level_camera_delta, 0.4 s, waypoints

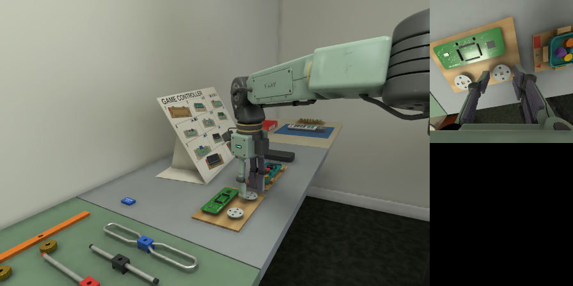R 78 299 596, 0 100 0, 71 0 70, 47. Base. Camera 342, -1 28 96, 100 4 0

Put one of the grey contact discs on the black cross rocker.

R500510500500500500501 B500500500
